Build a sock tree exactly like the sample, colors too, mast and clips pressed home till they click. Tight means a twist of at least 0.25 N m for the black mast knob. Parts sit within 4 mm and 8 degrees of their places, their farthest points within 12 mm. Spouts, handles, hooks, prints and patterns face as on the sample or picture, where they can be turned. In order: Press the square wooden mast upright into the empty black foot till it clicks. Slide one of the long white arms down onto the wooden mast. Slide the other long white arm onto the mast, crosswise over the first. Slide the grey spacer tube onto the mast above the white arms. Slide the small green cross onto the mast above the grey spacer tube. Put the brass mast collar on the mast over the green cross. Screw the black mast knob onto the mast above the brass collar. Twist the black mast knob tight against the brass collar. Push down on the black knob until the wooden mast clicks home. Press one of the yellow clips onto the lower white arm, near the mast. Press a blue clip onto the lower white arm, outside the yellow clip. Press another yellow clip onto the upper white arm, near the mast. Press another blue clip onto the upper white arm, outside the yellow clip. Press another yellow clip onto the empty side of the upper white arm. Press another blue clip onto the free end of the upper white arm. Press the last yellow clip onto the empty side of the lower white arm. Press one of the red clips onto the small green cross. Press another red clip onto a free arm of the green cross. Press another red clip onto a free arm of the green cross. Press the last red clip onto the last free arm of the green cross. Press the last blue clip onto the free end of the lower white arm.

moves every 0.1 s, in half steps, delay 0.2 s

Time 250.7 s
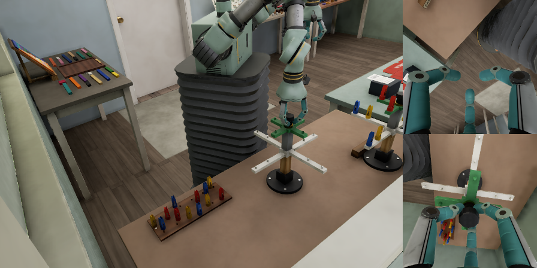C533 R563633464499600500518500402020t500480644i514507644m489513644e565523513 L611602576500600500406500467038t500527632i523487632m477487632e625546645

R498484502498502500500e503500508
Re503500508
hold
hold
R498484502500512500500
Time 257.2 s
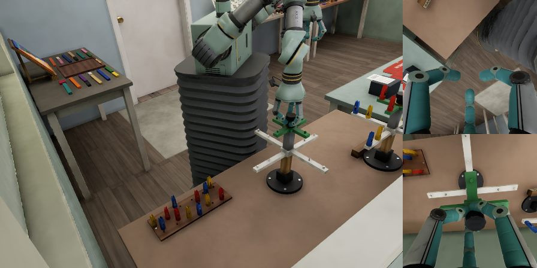C533 R562634464499600499600501496008t500493642i513498642m486506643e565524513 L611602576500600500406500467038t500527632i523487632m477487632e625546645

R504490504
hold
Rt499512492i477500488m525486482
hold
R504490504502514498500
R504490504502542498500e502504502
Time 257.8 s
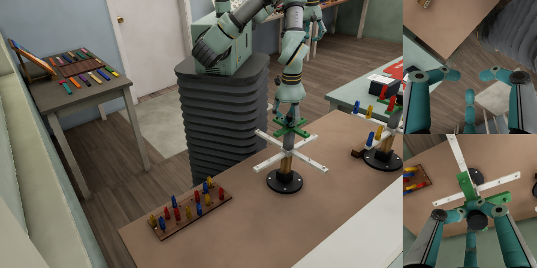C533 R562634463499600499596501472008t500494641i515494641m489510643e566524513 L611602576500600500406500467038t500527632i523487632m477487632e625546645

R504490504502558498500t499512492i477502488e500500500
R506490503502548498500e496498496
Rt499511492i475506489m523484482
Rt500511492i475504487m520482484
Rt500513492i473503487m521484484
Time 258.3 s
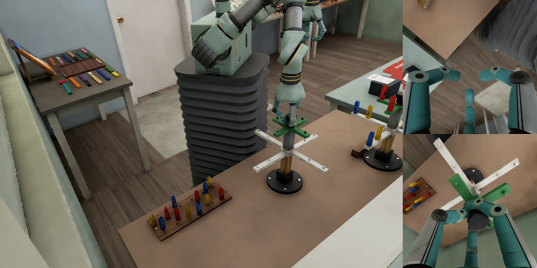C533 R561635464499600498586500448007t500496641i515491640m491509642e566524513 L611602576500600500406500467038t500527632i523487632m477487632e625546645

R508488501504502500500
hold
hold
Rt500514492i474502486m520491486
R510488497500512498500
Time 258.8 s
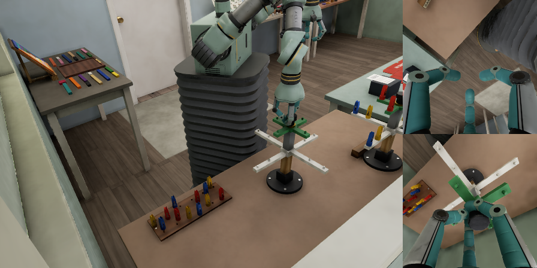C533 R561635464499600499585501447001t500497641i513491640m493501640e566524513 L611602576500600500406500467038t500527632i523487632m477487632e625546645

R510488497500540498500i475501486m521492486e502502504
R510490497500556498500t500515490i474501486m522491485e500498500
R509490495500546498500m523490484e496496496
Rt500516489e498498496
R509492491500508498500
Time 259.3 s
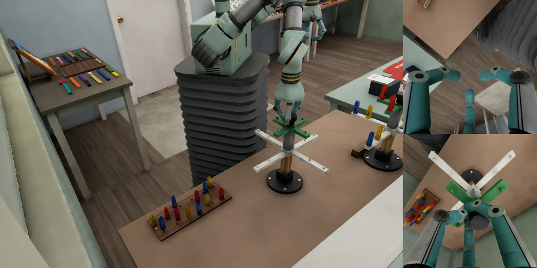C533 R561634465498600499572501430002t500497642i511489640m492502642e566524513 L611602577500600500406500467038t500527632i523487632m477487632e625546645

Ri475503486
Rm524489482
R509492491500512498500
R509492491500532498500e504504504
R509492489500544498500e502502502
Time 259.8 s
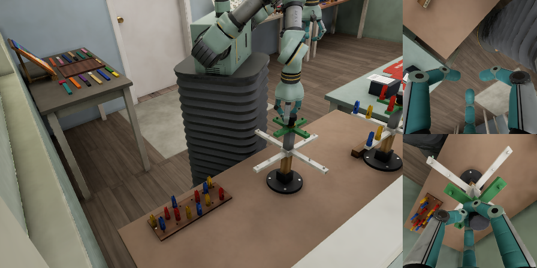C533 R562634465498600500568501426002t500497642i511489640m492502642e566524513 L611602577500600500406500467038t500527632i523487632m477487632e625546645

R509492489500536498500i475503486e500500498
R507492487
hold
Rm522490484
R507492487498502498500
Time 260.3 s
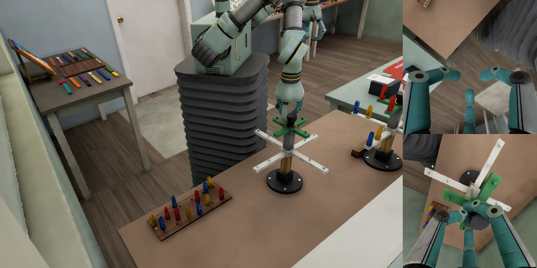C533 R562634466499600500551501414001t500497642i510488639m494501642e566524513 L611602577500600500406500467038t500527632i523487632m477487632e625546645

hold
Rt500516489
hold
R507492487500512498500m522490483
R507492487500536498500e502502502
R506492485498550498500e504504504
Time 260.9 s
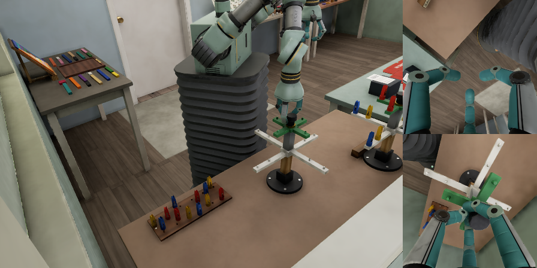C533 R562634466499600500551501414001t500497642i510488639m494501642e566524513 L611602577500600500406500467038t500527632i523487632m477487632e625546645

R506492485498540498500e504504504
R506492485498522500500t500517489i475505487m522489483e504504504
Re502502500
hold
Ri475505487m523488482
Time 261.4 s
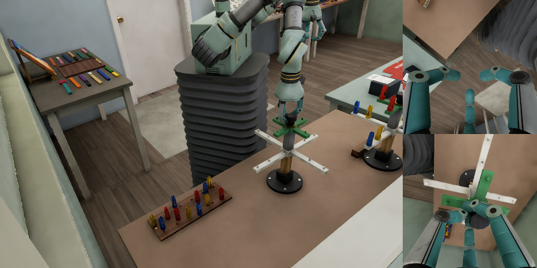C533 R562634466499600500530500405001t500498642i510486639m494502643e567525514 L611602577500600500406500467038t500527632i523487632m477487632e625546645

Rt500517489
R506492483500508498500
R506492483500520498500m523487481e500502498
R506492483500526498500t500517488i474505486e502504502
R506492483498522498500e502504502
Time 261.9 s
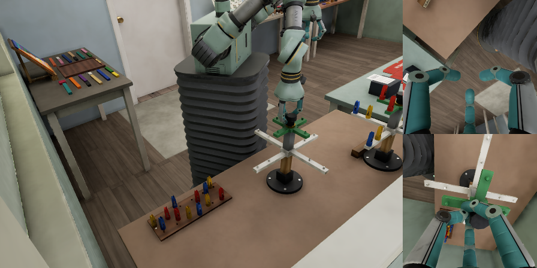C533 R562634466498600500528501404001t500499643i509486639m494503643e566525514 L611602577500600500406500467038t500527632i523487632m477487632e625546645

Rm524487480
hold
Rt500518488
hold
R498500496500500500500m524486480
hold
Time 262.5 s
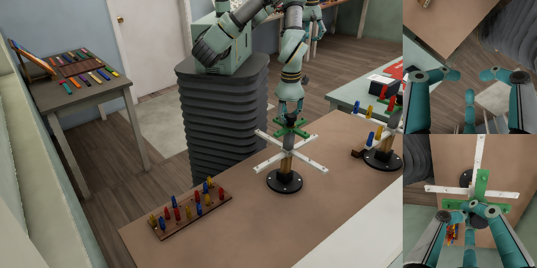C533 R562634466498600500518500402001t500499643i509485639m494503643e567525514 L611602577500600500406500467038t500527632i523487632m477487632e625546645

Rm525485479
Ri475504486
hold
R498500498500500500500
hold
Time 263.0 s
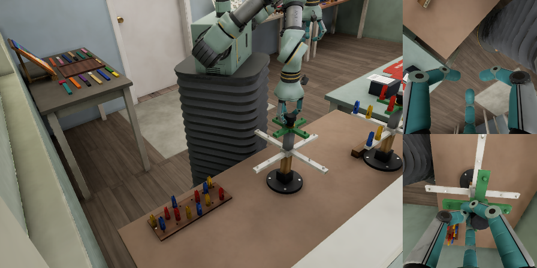C533 R562634467498600500518500402001t500500643i508486639m493505644e567525515 L611602577500600500406500467038t500527632i523487632m477487632e625546645

Rt500516488m525485479
Rt500515488
R498498498t500514488i476503486m524485479
hold
Rt500513488m523486479
Rt500512489i477503486
R498498498m522487480
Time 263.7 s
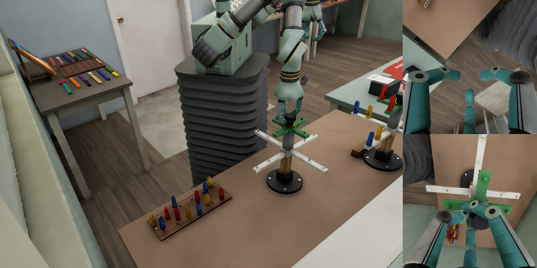C533 R561634467498600500518500402001t500500641i508486639m493506644e567525516 L611602577500600500406500467038t500527632i523487632m477487632e625546645

R501496492t500504495i489500494m510495493
R506492479500496498500t500495499i502500500m496505502
R507490475500488498500t500493500i503501501m494506503
R508490479500474498500t500494499i503504501m494507502
R505492487500446498500t500496498i503504500e477480474
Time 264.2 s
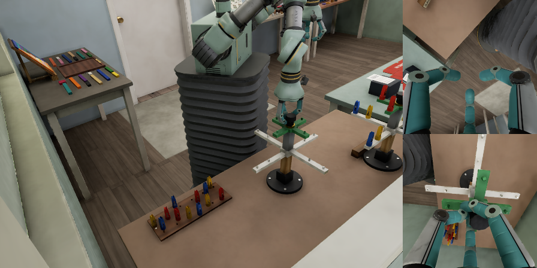C533 R562634466498600500519500402008t500496641i511483638m491507644e567525516 L611602577500600500406500467038t500527632i523487632m477487632e625546645

R501494492500410500500t500491500i507509503m493504501e468474467
R499494494502382500500t500480502i515522506m486506501e473478473
R498496496502368500500t500472503i521534507m482507501e488492485
R496498498502364500500t500479503i521534505m488504501e499500494
R496498500502364500500t500492501i509519502e504504498
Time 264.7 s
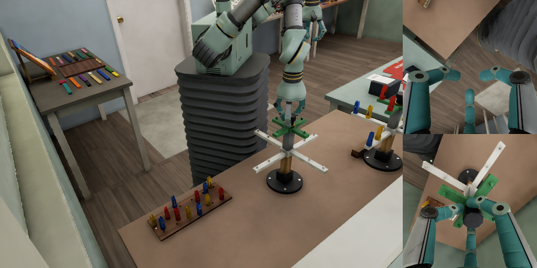C533 R563633464499600499568500426034t500475643i523496643m478516646e562521510 L611602577500600500406500467038t500527632i523487632m477487632e625546645

R496498502500364500500t500501501i499504501e506504499
R498498502500364500500t500503501i494497501e506504499
R498500500500364500500t500503501m500499500e506504499
R496500500500364502500i497498500e504506500
R496498500500364502500e504506500
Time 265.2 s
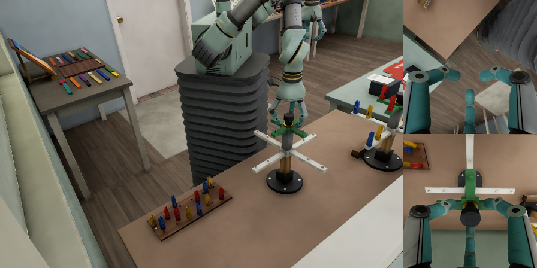C533 R563633464500600500598500518057t500463646i532518647m469519647e561520510 L611602577500600500406500467038t500527632i523487632m477487632e625546645

R496498500502364500500e504504502
R498496500502364500500e506504499
R498498500502364500500t500501500e506506499
R498498500500364500500e504504500
R498500500500364500500e504506500
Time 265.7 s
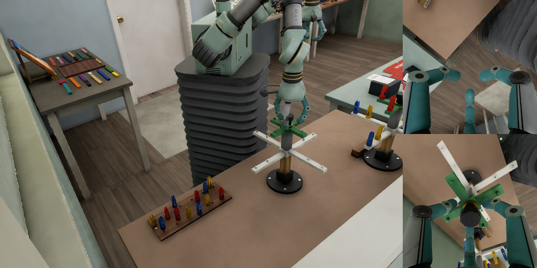C533 R563633464499600500527500596054t500465646i530517647m469518647e562520510 L611602577500600500406500467038t500527632i523487632m477487632e625546645

R496498500500388500500e504504500
R496498498500432500500
R496498498500472500500
hold
R498498500
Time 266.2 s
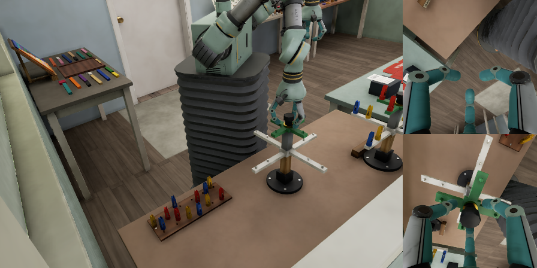C533 R563633464499600500460500591054t500465646i530517647m469518647e561520510 L611602577500600500406500467038t500527632i523487632m477487632e625546645

hold
R496498502500502500500t500504500i496498500m505497499
R495500507500506500500
R493502511500516500500t500504500i496498500m505497499
R491502513500528500500t500504500i496498500m504498500
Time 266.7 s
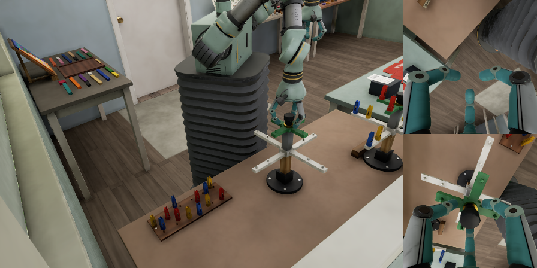C533 R563633464499600500459500591048t500468646i528516647m472516647e562520510 L611602577500600500406500467038t500527632i523487632m477487632e625546645

R493500513500556498500t500504500i496498500m504498500
R495500509500590498500t500504500i496498500m503498500e518518520
R496500504500618498500t500504500i496498500m504498500e513514513
R496500500500632500500t500504500i496498500m504498500e506508501
R496498498500636500500t500504500i496498500m504498500e506504499
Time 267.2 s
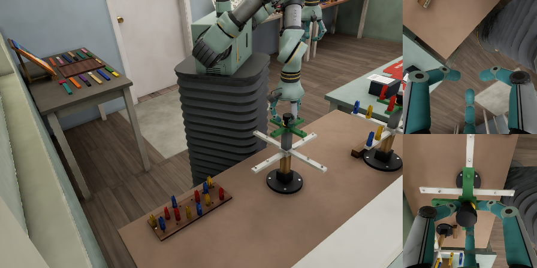C533 R562634466500600500496500600037t500473646i523513647m477513646e564522514 L611602577500600500406500467038t500527632i523487632m477487632e625546645

R498498498500636500500t500504500i496497500m504498500e504504498
R498498498500636500500t500504500i496497500m504498500e506504499
R498500500500636500500t500504500i496497500m504497500e506506499
R498498500498636500500t500499500i496498500m504497500e504504500
R496498500498638500500i495498500m499499500e502502500
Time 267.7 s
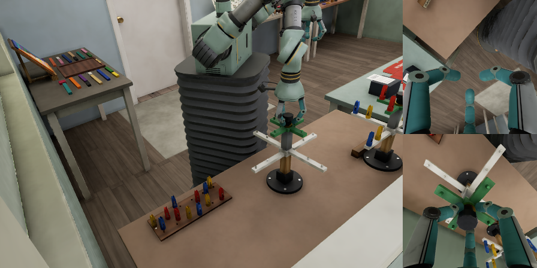C533 R562634466499600500582501557025t500479646i518510647m483511647e565523514 L611602577500600500406500467038t500527632i523487632m477487632e625546645

R496498500498638500500i495498500e504504500
R494498501500638498500i495497500e504506500
R496500500500638498500i495497500e504504498
R496500500500638498500i495497500e504504498
R496500500500638500500i497498500e504504498
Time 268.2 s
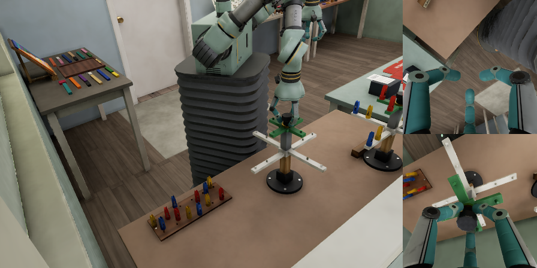C533 R562634466499600500592500460022t500477646i511507647m482513647e565523514 L611602577500600500406500467038t500527632i523487632m477487632e625546645

R494500501500636500500t500509496i488494492m513490493e506506499
R494500501500636500500t500518492i476489483m525483485e506506497
R494500501500638500500t500524487i468486473m532476476e504504498
R492498503500614500500t500517490m529475477e502502496
R492498505500572500500t500515491i469493477e500502496
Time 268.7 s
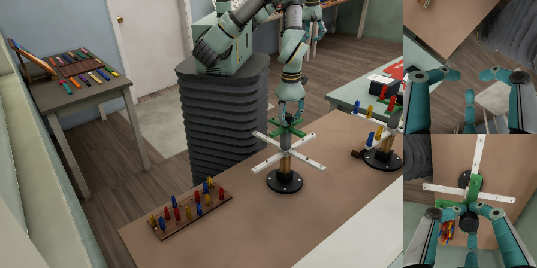C533 R563634466499600499515500401017t500486643i512498646m485518646e565523514 L612602576500600500406500467038t500527632i523487632m477487632e625546645

Rm522471479e502502498
Ri470497479m519469481
Ri469498479m517469481
Rm517468481
R496498502500500500500
